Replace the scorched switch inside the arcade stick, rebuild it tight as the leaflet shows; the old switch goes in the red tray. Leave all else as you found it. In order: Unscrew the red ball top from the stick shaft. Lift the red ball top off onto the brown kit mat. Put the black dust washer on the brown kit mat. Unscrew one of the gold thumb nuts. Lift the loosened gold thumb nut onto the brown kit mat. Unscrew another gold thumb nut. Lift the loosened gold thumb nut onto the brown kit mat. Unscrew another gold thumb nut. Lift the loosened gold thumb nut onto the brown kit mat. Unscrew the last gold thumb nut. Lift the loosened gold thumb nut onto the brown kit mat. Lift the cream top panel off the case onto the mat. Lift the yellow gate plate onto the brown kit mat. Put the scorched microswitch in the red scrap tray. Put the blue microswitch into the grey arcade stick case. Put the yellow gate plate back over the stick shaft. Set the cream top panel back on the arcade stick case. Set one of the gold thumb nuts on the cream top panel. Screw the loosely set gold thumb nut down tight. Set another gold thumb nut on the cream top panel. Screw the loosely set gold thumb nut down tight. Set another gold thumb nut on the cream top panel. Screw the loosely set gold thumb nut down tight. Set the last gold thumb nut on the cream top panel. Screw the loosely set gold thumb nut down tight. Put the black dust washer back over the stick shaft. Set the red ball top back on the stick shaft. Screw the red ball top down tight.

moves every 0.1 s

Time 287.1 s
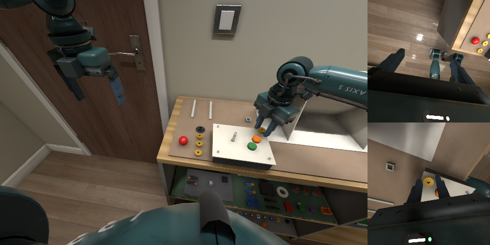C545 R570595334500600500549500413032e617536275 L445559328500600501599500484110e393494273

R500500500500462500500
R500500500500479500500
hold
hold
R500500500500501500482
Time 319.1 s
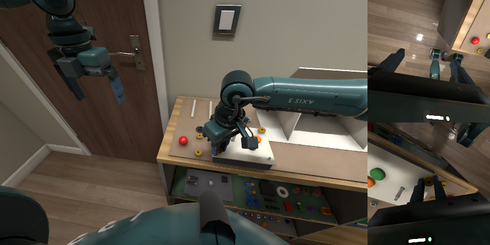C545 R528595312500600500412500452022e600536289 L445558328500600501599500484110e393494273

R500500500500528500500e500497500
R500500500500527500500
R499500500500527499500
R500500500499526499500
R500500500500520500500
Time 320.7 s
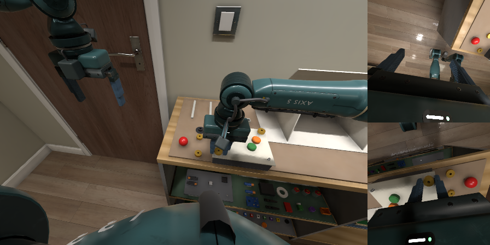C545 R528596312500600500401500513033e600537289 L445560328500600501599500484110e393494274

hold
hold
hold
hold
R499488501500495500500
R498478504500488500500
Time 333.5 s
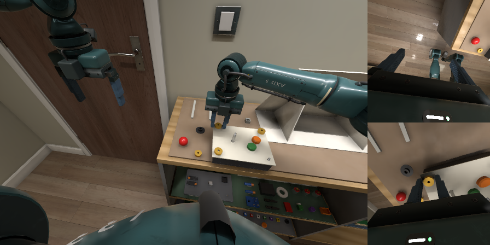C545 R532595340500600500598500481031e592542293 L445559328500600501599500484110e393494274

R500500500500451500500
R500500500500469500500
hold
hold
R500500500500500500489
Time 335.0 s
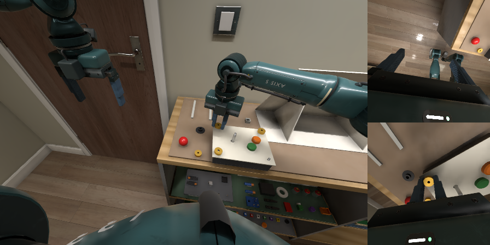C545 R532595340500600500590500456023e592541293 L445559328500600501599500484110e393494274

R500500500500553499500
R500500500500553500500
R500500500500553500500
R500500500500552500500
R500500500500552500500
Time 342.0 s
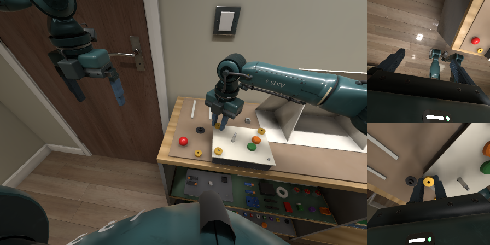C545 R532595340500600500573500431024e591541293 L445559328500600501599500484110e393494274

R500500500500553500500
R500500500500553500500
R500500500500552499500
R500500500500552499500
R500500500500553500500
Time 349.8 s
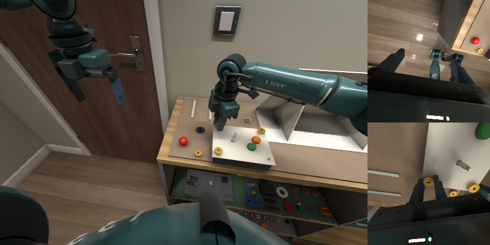C545 R532596340500600500525500403024e592541293 L445559328500600501599500484110e393494274

R500500500500555500500
R500500500500555500500
R500500500500554500500
R500500500500554499500
R500500500499555499500
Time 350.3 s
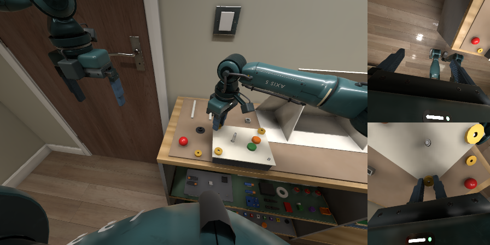C545 R532596340500600500422500438024e592542293 L445559328500600501599500484110e393494274

R500500500500553500500
R500500500500543500500
R500500500500532500500
R500500500500528500500
R500500500500528500500e501496500
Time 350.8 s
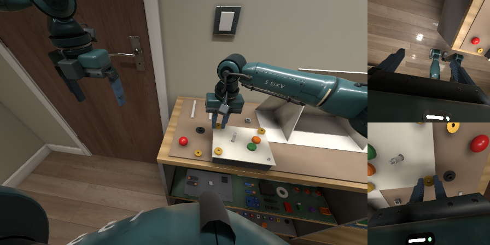C545 R532596340500600500400500509024e592542293 L445559328500600501599500484110e393494274

R500500500500528500500
R500500500500527499500
R500500500500527499500
R500500500500527500500
R500500500500527500500
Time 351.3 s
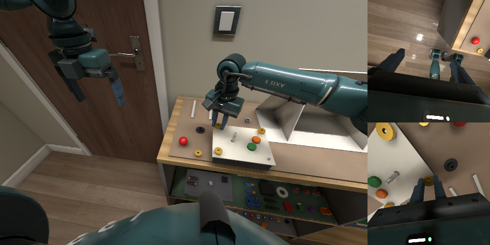C545 R532596340500600500418500557022e592541293 L445559328500600501599500484110e393494274

R500500500500498500500
hold
hold
hold
hold
R500500500500507500500
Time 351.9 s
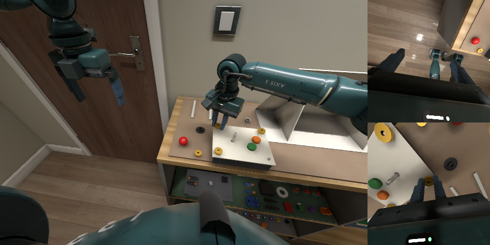C545 R532596340500600500417500557022e592541293 L445559328500600501599500484110e393494274

R500500500500513500500
R500500500500511500500
R500500500500505500514
R500500500500502500510
hold
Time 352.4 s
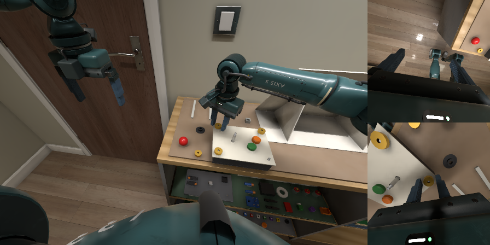C545 R532596340500600500426500567034e592541293 L445559328500600501599500484110e393494274

hold
hold
hold
R499488499500495500500
R498478498500487500500
R495482495500472500500
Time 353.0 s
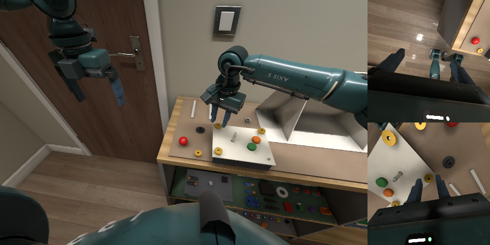C545 R532590339500600500417500555032e592539293 L445559328500600501599500484110e393494274

R492492492500458500500
R491498490500451500500
R491500490500449500500
R491501490500448500500
R491501490500448501500
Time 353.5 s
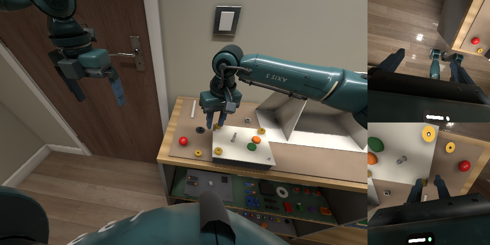C545 R527589334500600501407501464032e591538293 L445559328500600501599500484110e393494274

R491500490499448501500
R492500490500448500500
R491500489500448500500
R491500490500448500500
R491500490500449500500
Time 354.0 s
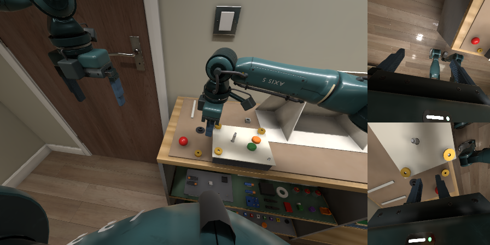C545 R522589329500600500470500405032e589539294 L445559328500600501599500484110e393494274

R491500490500449500500
R491500490499448500500
R492501490499448500500
R491501490500448501500
R491500490500448501500
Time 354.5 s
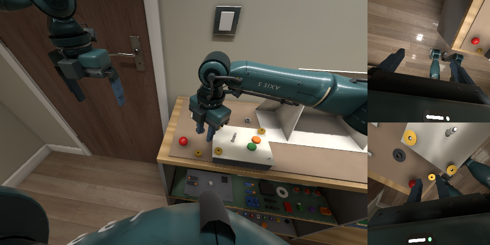C545 R517589322500600500571500429032e588540295 L445559328500600501599500484110e393494274

R491500490500449500500
R491503490500450500500
R493515492500459500500
R496528494500472500500
R498531497499485500500
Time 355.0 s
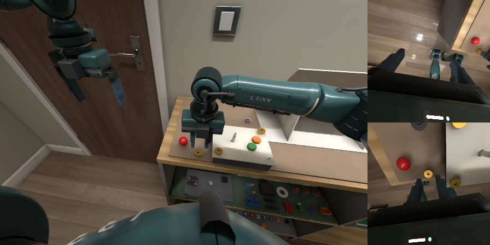C545 R513597318500600500600500495032e586543296 L445559328500600501599500484110e393494274

R499526499
R500515500
hold
hold
hold
R500507500
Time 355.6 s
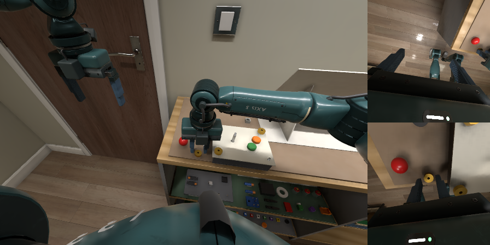C545 R513603318500600500600500497032e585547295 L445559328500600501599500484110e393494274

R500513500
R500512500
R500507500
hold
hold
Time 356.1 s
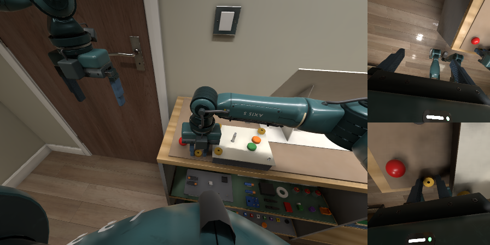C545 R513608318500600500600500497032e585550295 L445559328500600501599500484110e393494274

R500500500501500500488
hold
hold
hold
hold
R500500501500500500495
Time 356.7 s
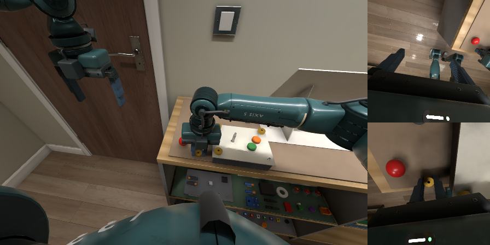C545 R513608318500600501600500497023e585550295 L445559328500600501599500484110e393494274

hold
R500500500
hold
R500498500
R500487500
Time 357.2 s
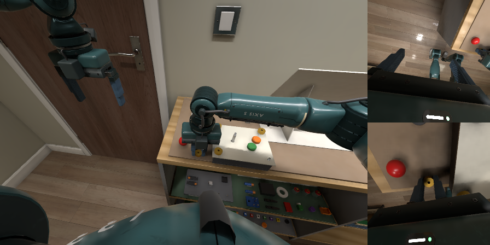C545 R513607318500600500600500497023e585549295 L445559328500600501599500484110e393494274

R500474500
R500464500
R501460500
R505459499
R512462497
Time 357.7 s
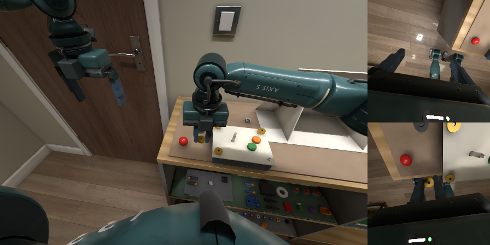C545 R514588318500600501600500497023e586540295 L445559328500600501599500484110e393494274

R530474493499498500500
R546487490499496500500e542494479
R555496488500495500500e548499472
R557499487500495500500e547501467
R557501486499495500500
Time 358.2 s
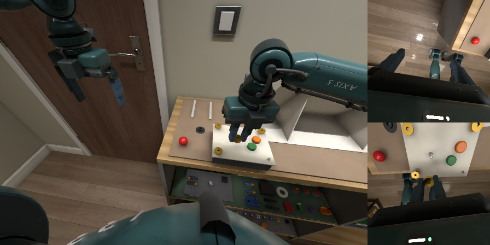C545 R542581312499600501600501504023e608537283 L445559328500600501599500484110e393495274

R557501486499495499500
R554503488500496499500
R547507489500496500500
R531514493
R514520497
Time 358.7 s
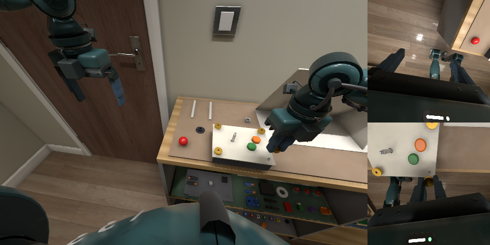C545 R565584307499600500599501511023e626540263 L445559328500600501599500484110e393494274

R503523499
R500521500
R500512500
R500504500
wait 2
R500501500
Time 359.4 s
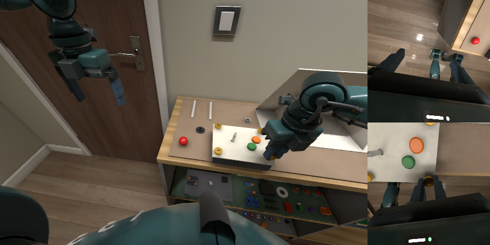C545 R566593307500600500599500511023e626544261 L445559328500600501599500484110e393494274

R500502500
R499504500
R499504500500499500500
R500504500
R500504500
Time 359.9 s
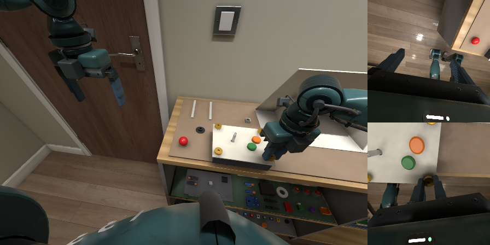C545 R566594307500600500599500512023e626545261 L445559328500600501599500484110e393494274

R500503500
R500502500
R500500500
hold
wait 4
R500500500500523500500
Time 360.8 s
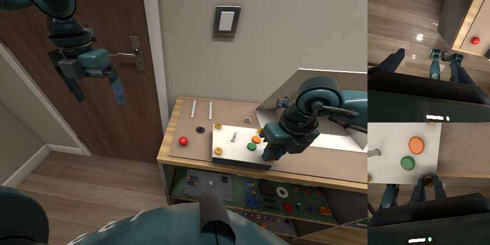C545 R566595307500600500599500512023e626545261 L445559328500600501599500484110e393494274

R500500500500546499500
R500500500499553499500
R500500500499552500500
R500500500500553500500
R500500500500553499500e500499500
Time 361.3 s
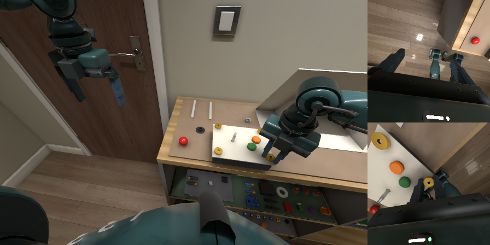C545 R566595307500600500567500426023e626546261 L445559328500600501599500484110e393494274

R500500500500553499500
R500500500500554500500
R500500500500553500500e499499501
R500500500500553499500
R500500501500553499500
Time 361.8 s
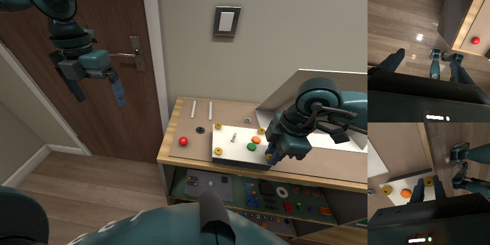C545 R566595307500600500473500404023e626546261 L445560328500600501599500484110e393495274

R500500501500553500500
R500500501500554500500
R500500501500554499500e501497500
R500500501500553499500
R500500501500553499500
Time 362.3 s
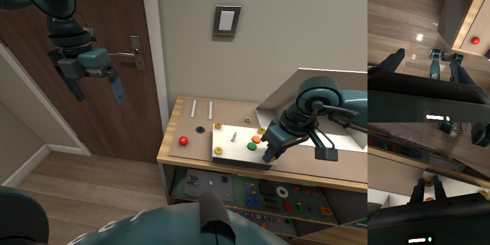C545 R566595306500600499407500463023e626545262 L445559328500600501599500484110e393494274

R500500501500554499500
R500500501501553499500
R500500501501553499500
R501500501500553499500
R501500501500554499500e499499501
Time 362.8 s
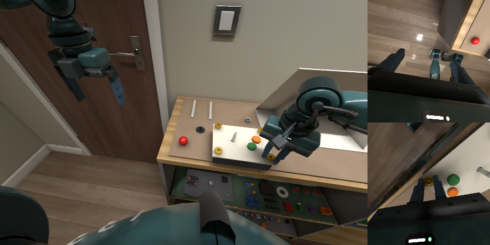C545 R565595306500600500426500567023e626546261 L445559328500600501599500484110e393494274

R501500501500554499500
R501500501500553499500
R501500501500550499500
R501500501500531499500
R501500501500511500500
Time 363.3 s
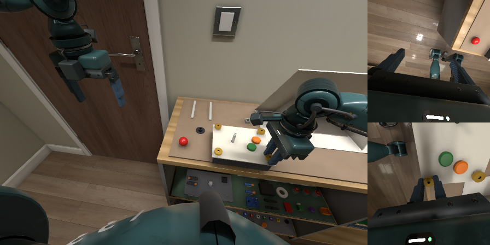C545 R565596307500600500505500600023e626548262 L445560328500600501599500484110e393495274

hold
hold
R501500501500499500515
R501500501500499500509
hold
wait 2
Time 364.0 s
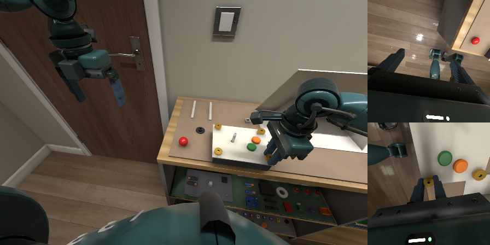C545 R565596307500600500506500600023e626548261 L445560328500600501599500484110e393495274

hold
R500500499500496500500
R500500499500478500500e499497501
R500500500500458500500
R500500500500449500500
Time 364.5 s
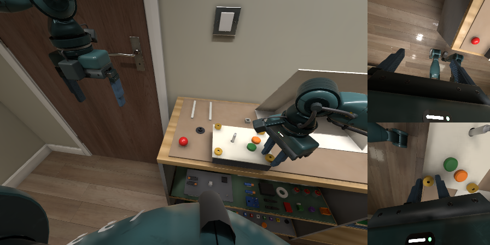C545 R566596307500600500464500593032e626547261 L445560328500600501599500484110e393495274

R500500500500447500500
R500500500500447500500
R500500500500448500500e501496500
R500500500500448500500
R500500500500447501500
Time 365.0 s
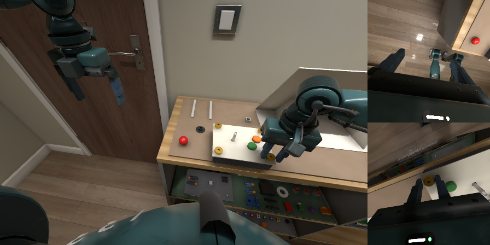C545 R566595307500600500402500519032e626545262 L445559328500600501599500484110e393494273

R500500500500447501500
R500500500500448500500
R500500500500448500500
R500500500500447501500e499498500
R500500500500447501500
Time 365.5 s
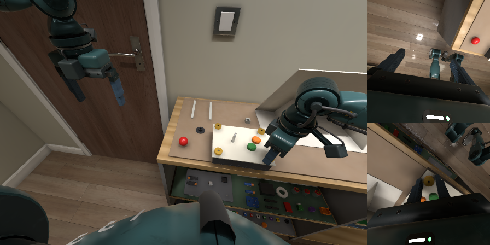C545 R566596307500600500431500427032e626547262 L445560328500600501599500484110e393495274

R500500500500448500500
R500500500500448500500
R500500500500447501500
R500500500500447501500
R500500500500447500500e501497500
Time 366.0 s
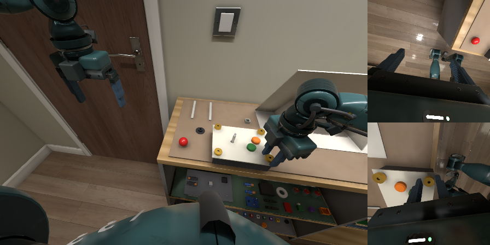C545 R566596307500600500525500403032e626547261 L445560328500600501599500484110e393495274

R500500500500448500500
R500500500500448501500
R500500500500447501500
R500500500500447500500
R500500500500448500500e499498501
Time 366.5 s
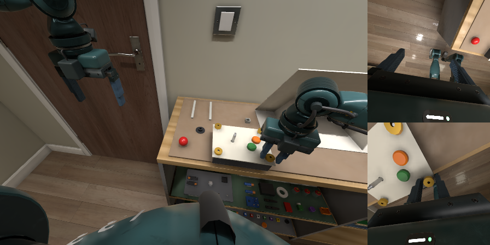C545 R566596307500600500595500469032e626546262 L445560328500600501599500484110e393495274

R500500500500447500500
R500500500500447500500
R500500499500451501500
R500500500500470501500
R500500500500490500500
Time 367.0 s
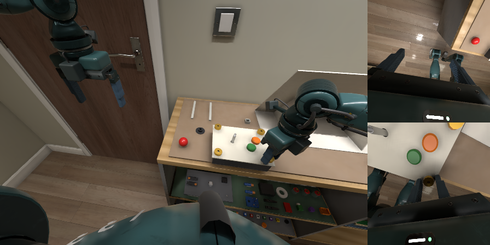C545 R566596307500600500590500543032e626547261 L445560328500600501599500484110e393495274

hold
R500500500500500500488
hold
R500500500
hold
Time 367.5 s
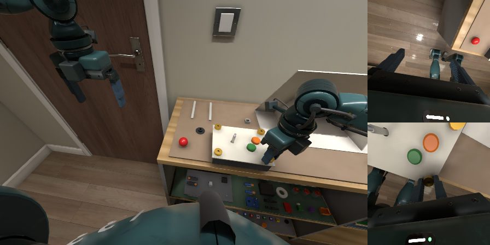C545 R566596307500600500589500545024e626547261 L445560328500600501599500484110e393495274

R500500500500504500500
R500500500500523499494
R500500500500542499500e500497501
R500500500500550500500
R500500500500552500500
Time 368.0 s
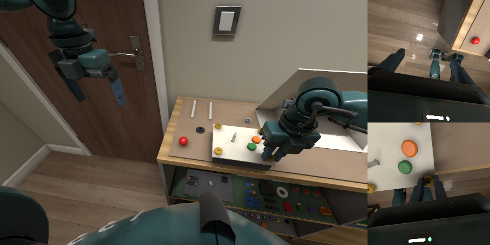C545 R566595307500600500600500493024e626545261 L445559328500600501599500484110e393494274

R500500500500553499500
R500500500500553499500
R500500500500553499500
R500500500500553500500e500498500
R500500500500553500500
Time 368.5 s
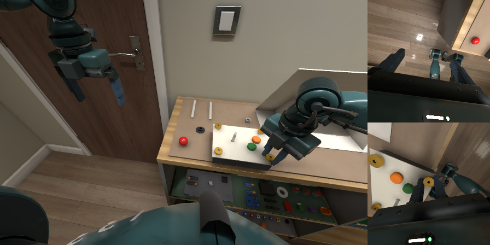C545 R566595307500600500547500412024e626545261 L445559328500600501599500484110e393494274

R500500500500553500500
R500500500500552500500
R500500500500552500500
R500500500499553499500
R500500500499553499500e500498501
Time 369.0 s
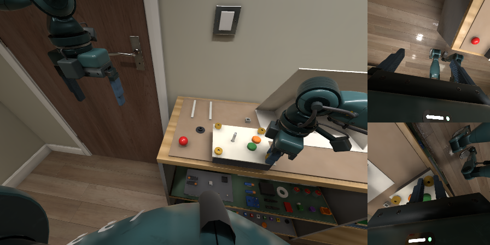C545 R566595307500600500442500419024e626546262 L445559328500600501599500484110e393494274

R500500500500552500500
R500500500500553500500
R500500500500553500500
R500500500500552499500
R500500500500553499500e499499501
